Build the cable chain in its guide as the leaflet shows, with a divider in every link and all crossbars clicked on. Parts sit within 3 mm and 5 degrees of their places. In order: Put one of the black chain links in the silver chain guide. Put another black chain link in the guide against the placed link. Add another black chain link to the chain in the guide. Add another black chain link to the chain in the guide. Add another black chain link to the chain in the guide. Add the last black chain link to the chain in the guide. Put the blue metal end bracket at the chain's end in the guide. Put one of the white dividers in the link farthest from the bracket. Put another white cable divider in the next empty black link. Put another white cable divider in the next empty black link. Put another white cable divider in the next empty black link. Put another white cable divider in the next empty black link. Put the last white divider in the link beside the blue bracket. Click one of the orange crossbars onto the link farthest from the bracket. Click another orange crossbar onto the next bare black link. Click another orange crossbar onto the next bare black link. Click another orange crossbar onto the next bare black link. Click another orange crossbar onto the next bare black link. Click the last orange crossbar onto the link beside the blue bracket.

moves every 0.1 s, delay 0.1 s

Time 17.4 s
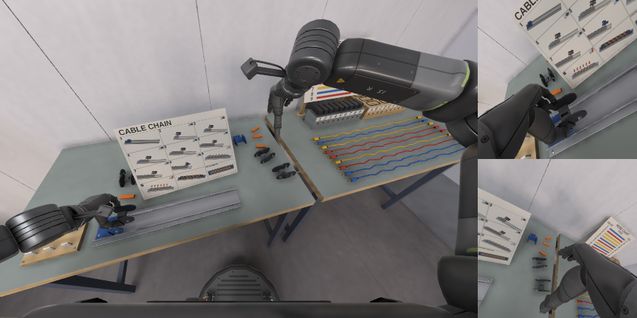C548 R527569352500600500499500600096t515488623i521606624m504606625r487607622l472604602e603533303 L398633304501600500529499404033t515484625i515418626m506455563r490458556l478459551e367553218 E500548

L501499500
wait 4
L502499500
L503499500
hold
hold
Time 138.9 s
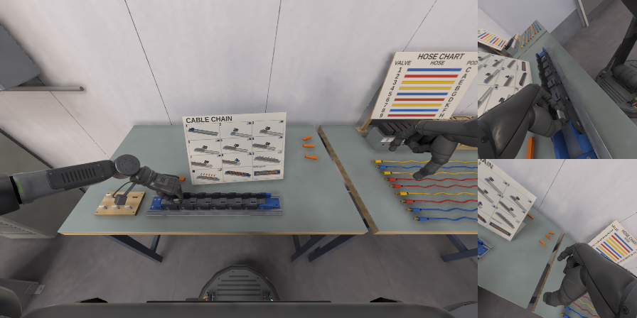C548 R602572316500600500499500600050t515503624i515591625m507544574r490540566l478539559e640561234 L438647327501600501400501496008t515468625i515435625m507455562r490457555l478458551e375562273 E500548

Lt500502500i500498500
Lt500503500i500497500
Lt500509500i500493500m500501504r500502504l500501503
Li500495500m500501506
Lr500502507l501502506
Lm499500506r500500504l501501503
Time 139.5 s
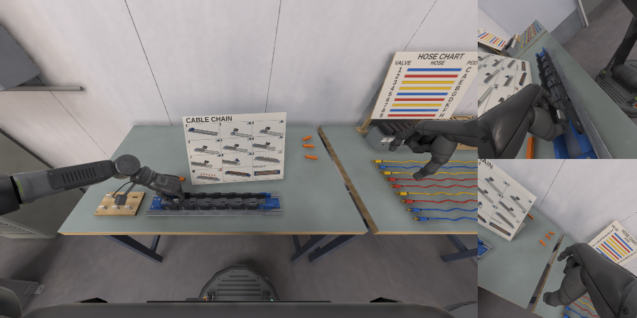C548 R602572316500600500499500600050t515503624i515591625m507544574r490540566l478539559e640561233 L438647327501600501400501496020t515477625i515429625m507456567r490459560l478459554e375562273 E500548

Lm499500506r500500504
Lm500500502r500500502l500500502
Lm500500502r500500502
L500499500m500500502r500500502
L500494500m500500502l500500501
L500487500m500500502r500501501
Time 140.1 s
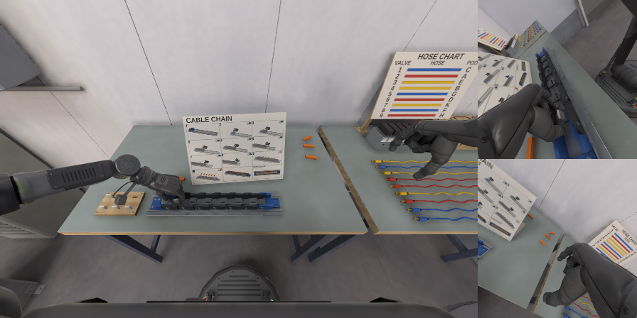C548 R602572316500600500499500600050t515503624i515591625m507544574r490540566l478539559e640561234 L438647327501600501400501496020t515478624i515428626m506456572r490459564l478460558e375562273 E500548

L497478500r500501501l501500501
L492469501
L479466502
L461471504l500501501e490487481
L446481505
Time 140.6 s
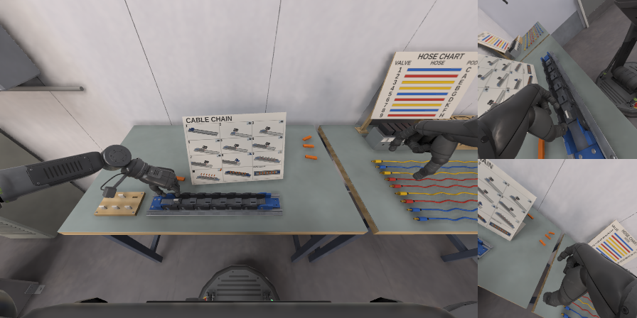C548 R602572316500600500499500600050t515503624i515591625m507544574r490540566l478539559e639561233 L434635327501600501400501496020t515478624i515428626m506456574r490460566l479460559e372557269 E500548

L440489507499500501500
L439497506
L439501507
L440504507
L444506506e502501505
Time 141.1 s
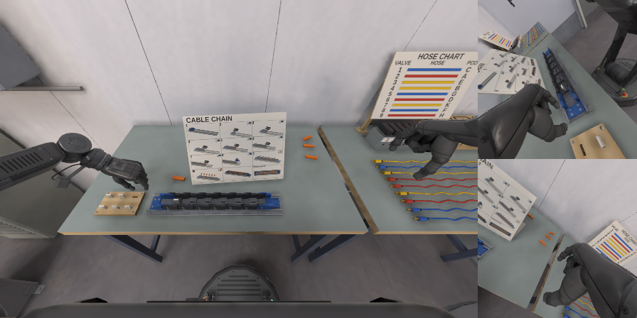C548 R602572316500600500499500600050t515503624i515591625m507544574r490540566l478539559e640561234 L401629330501600500400501496020t515478624i515428626m506456574r490460566l479461560e369556261 E500548

L453510505
L461513505
L473516503
L483516502
L492513501500500501500
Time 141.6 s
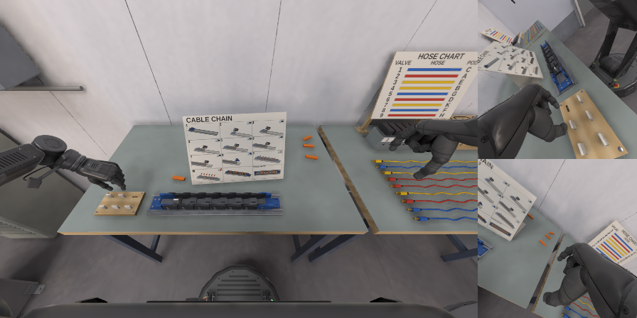C548 R602572316500600500499500600050t515503624i515591625m507544574r490540566l478539559e640561234 L382635332501600500400501496020t515478624i515428626m506456574r490460566l479461560e371558266 E500548

L498508500
L500504500
L500502500
hold
hold
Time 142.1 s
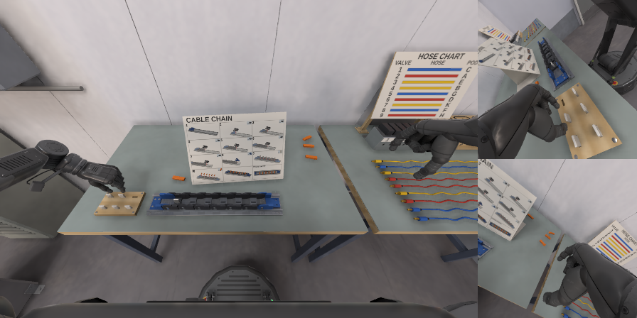C548 R602572316500600500499500600050t515503624i515591625m507544574r490540566l478539559e640561234 L379639332500600500400500496020t515478624i515428626m506456574r490460566l479461560e372560268 E500548

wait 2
L501504500
L501509500
L501512500
L501512500
L501510500
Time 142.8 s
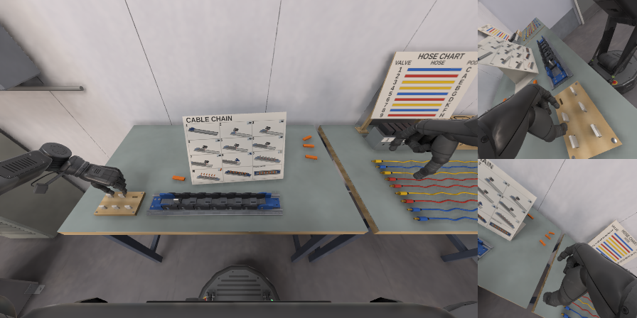C548 R602572316500600500499500600050t515503624i515591625m507544574r490540566l478539559e640561234 L380643332500600500400500496020t515478624i515428626m506456574r490460566l479461560e373563269 E500548

L500508500
L500505500
L500503500
hold
hold
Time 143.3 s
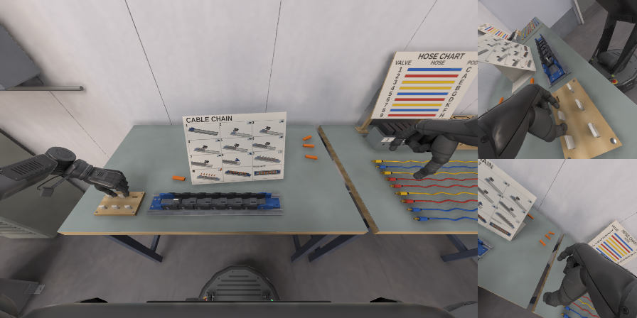C548 R602572316500600500499500600050t515503624i515591625m507544574r490540566l478539559e640561234 L380647332500600500400500496020t515478624i515428626m506456574r490460566l479461560e374564270 E500548

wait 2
Lt500497500i500503500
L500499500501500501500t500495500i500505500
Lt500495500i500505500
Lt500495500i500506500
Lt500495500i500506500
Lt500496500i500506500
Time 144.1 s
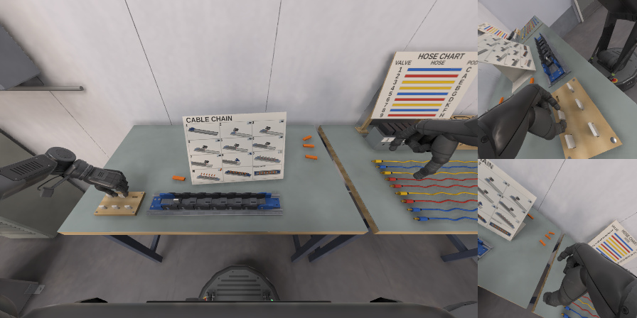C548 R602572316500600500499500600050t515503624i515591625m507544574r490540566l478539559e640561234 L380647332499600501400499496013t515472624i515434626m506456574r490460566l479461560e373564270 E500548

Lt500496500i500506500
Lt500498499i500503499
Lt501492497i502508497m500500498r500500499l500500499
Lt501487496i502513495m500500497r500500497l501500497
L500497500t501485495i502514495
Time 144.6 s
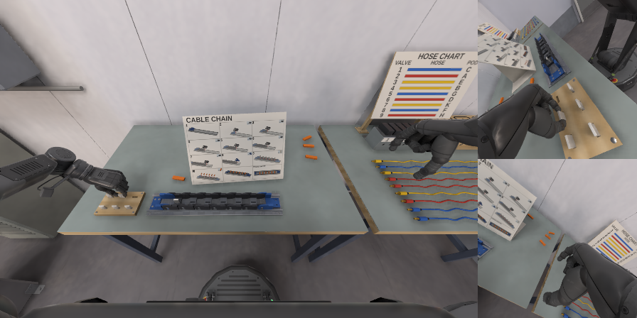C548 R602572316500600500499500600050t515503624i515591625m507544574r490540566l478539559e640561234 L380647332499600501400499496007t515469624i516439625m506456573r490460566l478461559e373564270 E500548

L500493500t501486496m500500497r500500497l501499497
L500487500m500500497r500500497l501499497
L501484500m500500497e497490497
L501484500m500500497r500500497l500500498
L500485499m500500497r500500497l500500498
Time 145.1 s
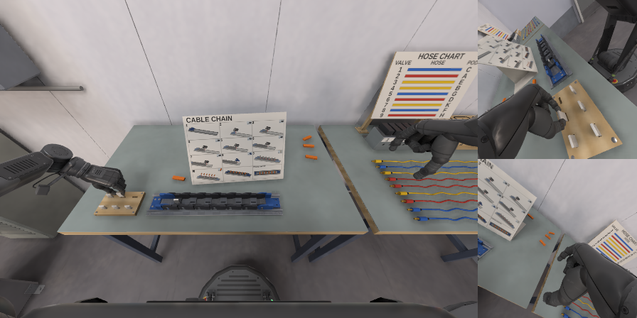C548 R602572316500600500499500600050t515503624i515591625m507544574r490540566l478539559e640561234 L380642332499600501400499496007t515469624i515439625m506456569r490460561l479460555e372560268 E500548

L500484499
L500483500m500500497r500499498l500499498
L500486500
L500491500
L501495500m500499498r499499499l500499499
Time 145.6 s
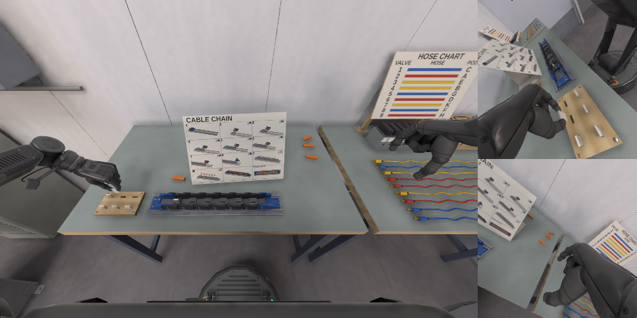C548 R602572316500600500499500600050t515503624i515591625m507544574r490540566l478539559e640561234 L380635332499600501400499496007t515469624i515439625m507456565r490459558l479459552e371558266 E500548

hold
hold
Lm500500499r500499499
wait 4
L501500501
hold
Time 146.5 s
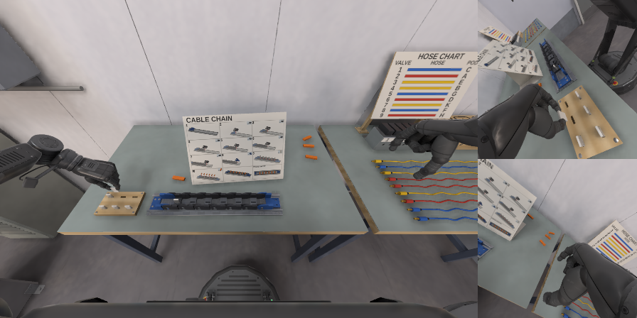C548 R602572316500600500499500600050t515503624i515591625m507544574r490540566l478539559e640561234 L380634332499600501400499496007t515469624i515439625m507455563r490458556l478458551e371558265 E500548

hold
hold
L509498499
L519496498499500500500
L531495498497500501500
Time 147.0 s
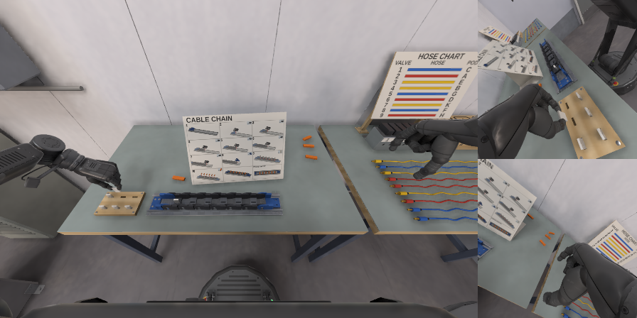C548 R602572316500600500499500600050t515503624i515591625m507544574r490540566l478539559e640561234 L384634332499600500400499496007t515469624i515439625m507455563r490458556l478458551e371558265 E500548

L541494498496501502500
L553493498495501503500e502492506
L561492497494501504500
L565491497493501504500
L565491497492500504500
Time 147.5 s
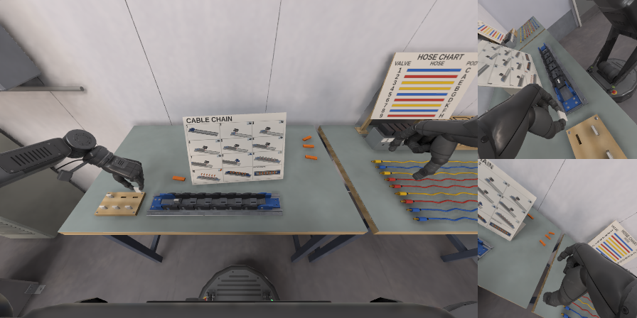C548 R602572316500600500499500600050t515503624i515591625m507544574r490540566l478539559e640561233 L410631331493599491400493498007t515469624i515439625m507455563r490458556l478458551e372555269 E500548

L566491498491500504500e516493531
L565493497492501504500
L560496497493501504500
L556499497494500503500
L547504497495500503500e523499528
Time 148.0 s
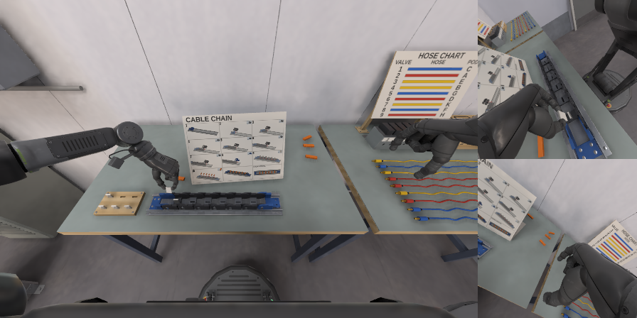C548 R602571316500600500499500600050t515503624i515591625m507544574r490540566l478539559e639560234 L442627329485596477401485500007t515469624i515439625m507455563r490458556l478458551e382553285 E500548

L537508497497500502500e522500525
L525511498498500501500
L514513499
L505510500
L501507499500500500500
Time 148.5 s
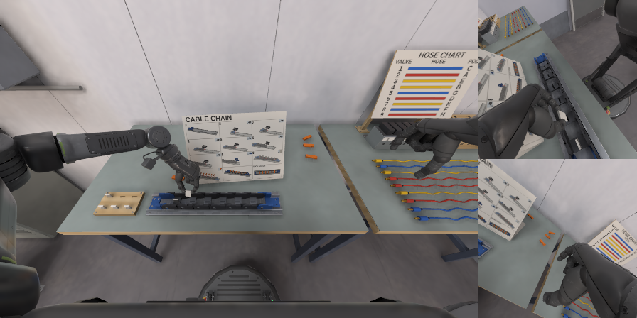C548 R602571316500600500499500600050t515503624i515591625m507544574r490540566l478539559e639560234 L454632329483595473402483501007t515469624i515439625m507455563r490458556l478458551e389554293 E500548

L499504499
hold
L499500500
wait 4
L498500499
hold
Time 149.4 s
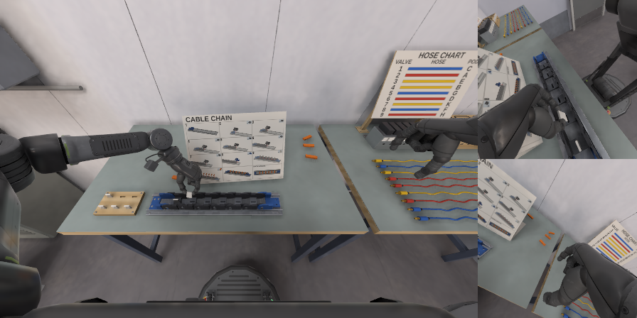C548 R602571316500600500499500600050t515503624i515591625m507544574r490540566l478539559e639560234 L454634328483595473402482501007t515469624i515439625m507455563r490458556l478458551e390554294 E500548

hold
hold
L499506500
L498512500
L498516500
L499516499
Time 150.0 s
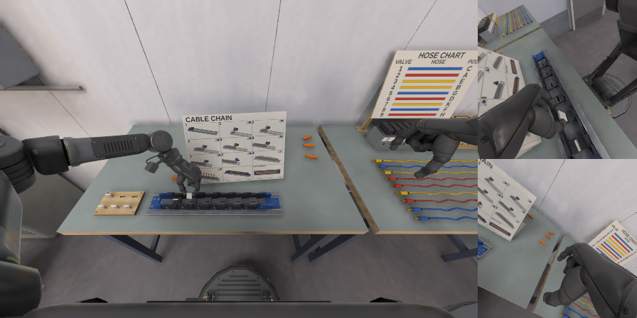C548 R602571316500600500499500600050t515503624i515591625m507544574r490540566l478539559e639560234 L454636328483595473402482501007t515469624i515439625m507455563r490458556l478458551e390556294 E500548

L500513499
L499509500
L500505501
L500503500
L501502501
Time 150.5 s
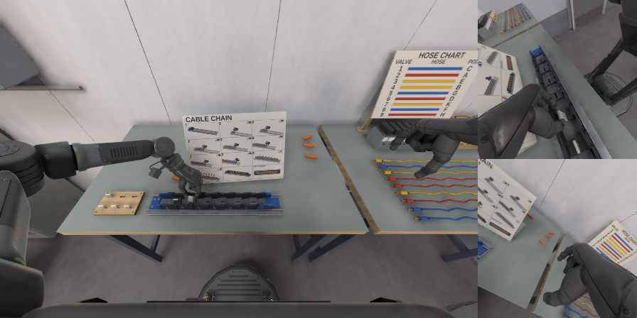C548 R602571316500600500499500600050t515503624i515591625m507544574r490540566l478539559e640560234 L454643329483595473402482501007t515469624i515439625m507455563r490458556l478458551e391560295 E500548

L501502501501500500500
L501501501502500500500
L500501499505500500500
L499501496511500499500e490493491
L499501492516499497500e483492484
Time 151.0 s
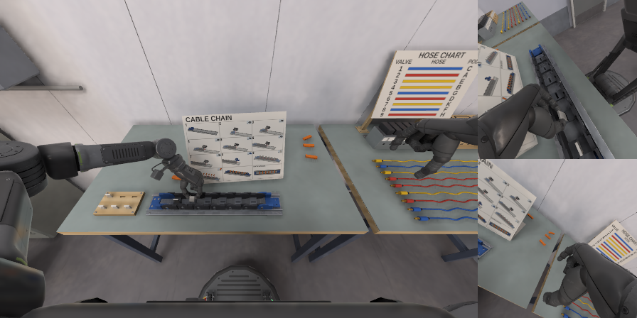C548 R602571316500600500499500600050t515503624i515591625m507544574r490540566l478539559e639560234 L455644329482596476402482501007t515469624i515439625m507455563r490458556l478458551e391560294 E500548

L497500491518499492500e476497475
L494502491516499488500
L494501495510499489500
L495502498504500491500
L497502500
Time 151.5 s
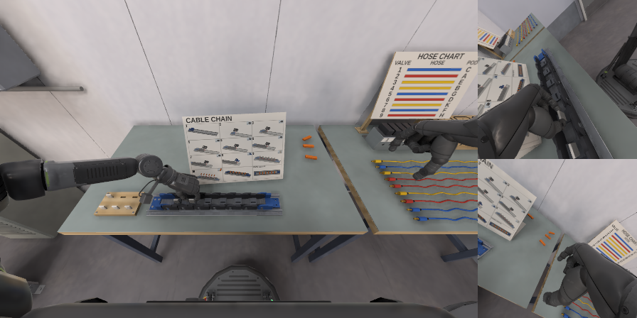C548 R602572316500600500499500600050t515503624i515591625m507544574r490540566l478539559e640561234 L454646327497600502400497496007t515469624i515439625m507455563r490458556l478458551e380561282 E500548

L498502500500500498500
hold
hold
hold
Lt501493498i501507498
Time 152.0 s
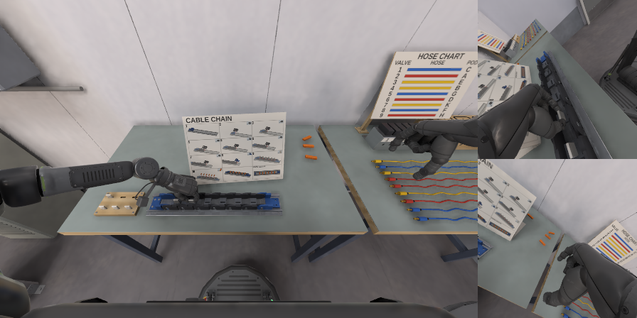C548 R602572316500600500499500600050t515503624i515591625m507544574r490540566l478539559e639561233 L453646327500600503400500496007t515469624i515439625m507455563r490458556l478458551e379562281 E500548

Lt500501500i500501500
Li500499500
Lt500502500i500499500
Lt500502500i500498500
Lt500503500i500497500
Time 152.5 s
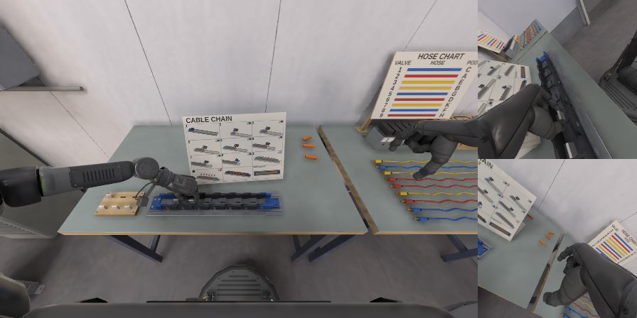C548 R602572316500600500499500600050t515503624i515591625m507544574r490540566l478539559e639561233 L453646327500600503400500496010t515471624i515437625m507455563r490458556l478458551e379562281 E500548

Lt500506500i500492500m500501504r500501503l500501501
Ll501502505
Lm500502508r500503505l500501504
Lm500501507r500501506l500501503
L500499500m500500506l500500502
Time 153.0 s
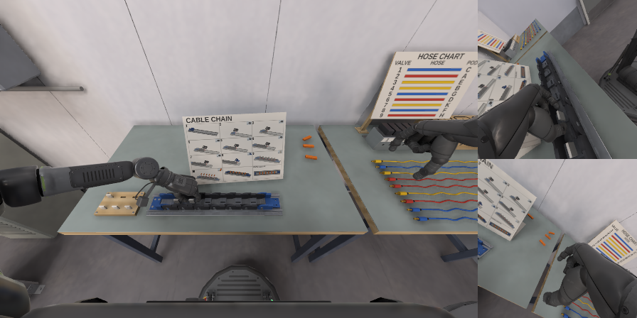C548 R602572316500600500499500600050t515503624i515591625m507544574r490540566l478539559e640561233 L453646327500600503400500496019t515477624i515429625m507457569r490460561l478460555e379562281 E500548

L500498500m500499504r500499503
L500494500r500500502l500500502
L499487500r500500502
L496478501l500500502
L492468501
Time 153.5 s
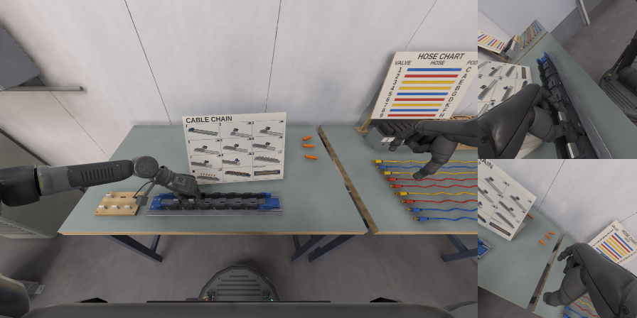C548 R602572316500600500499500600050t515503624i515591625m507544574r490540566l478539559e639561233 L454644327500600503400500496020t515477624i515429626m507456574r490460565l478460558e379561280 E500548

L478467501e487484482
L459472502499500500500e485487476
L445481504l501501501e484494471
L438489505e486497472
L436495505499500500500
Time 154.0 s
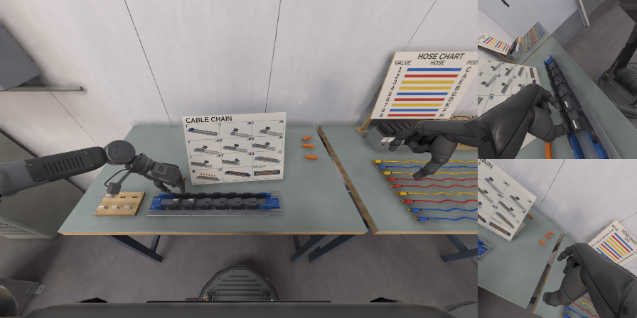C548 R602572316500600500499500600050t515503624i515591625m507544574r490540566l478539559e639561234 L435629328500600502400500496020t515477624i515429626m507456574r490460566l479461559e371555267 E500548

L436498505
L437500505
L437501505499500501500
L437502505
L437503505499500501500e501500503
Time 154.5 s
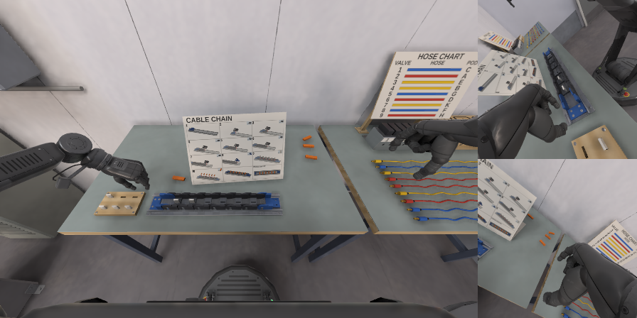C548 R602572316500600500499500600050t515503624i515591625m507544574r490540566l478539559e640561234 L403629330500600501400500496020t515477624i515429626m507456574r490460566l479461560e369556260 E500548

L439504505e504501510
L444506505499500500500e506505516
L451510504e508508520
L461513504499500501500
L472513503
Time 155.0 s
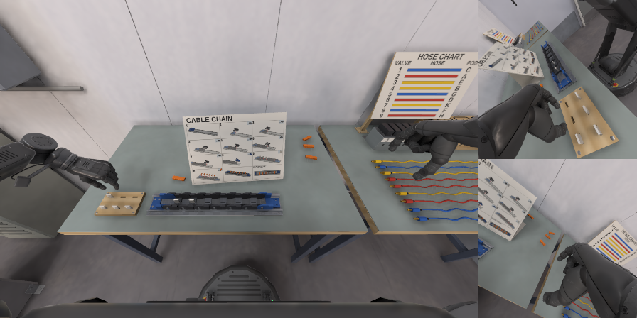C548 R602572316500600500499500600050t515503624i515591625m507544574r490540566l478539559e640561234 L374632331501600500400501496020t515477624i515429626m507456574r490460566l479461560e372559268 E500548

L483515501
L492513501
L496509500
L499505500
hold
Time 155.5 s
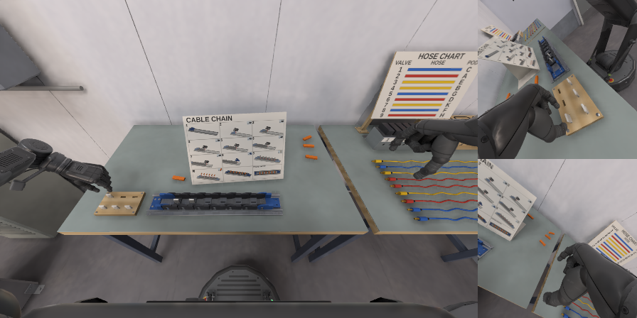C548 R602572316500600500499500600050t515503624i515591625m507544574r490540566l478539559e640561234 L367639332500600500400500496020t515477624i515429626m507456574r490460566l479461560e375563273 E500548

L501501500
hold
hold
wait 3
L501499500
hold
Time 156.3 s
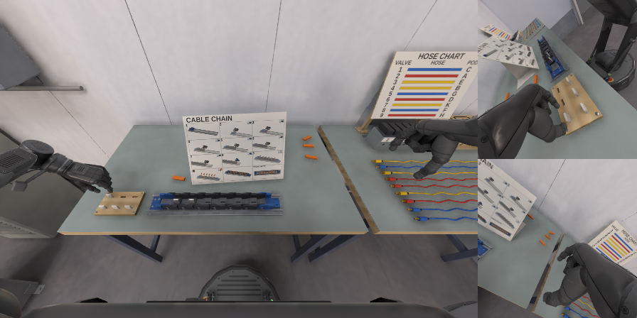C548 R602572316500600500499500600050t515503624i515591625m507544574r490540566l478539559e640561234 L367639332500600500400500496020t515477624i515429626m507456574r490460566l479461560e375563273 E500548

L501499500
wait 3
L500504500
L500509500
L501512500501501500500
L501511500
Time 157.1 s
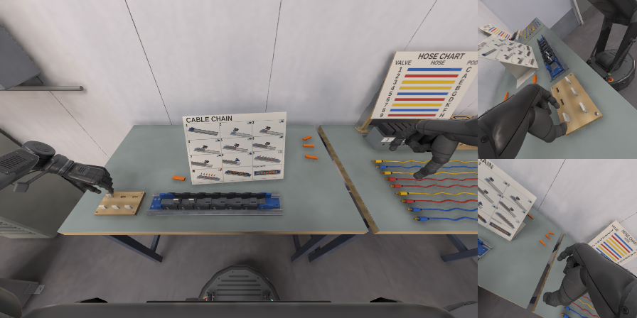C548 R602572316500600500499500600050t515503624i515591625m507544574r490540566l478539559e640561234 L367641332500600500400500496020t515477624i515429626m507456574r490460566l479461560e375564273 E500548

L500510500
L500508500
L500505500
L500503500
hold
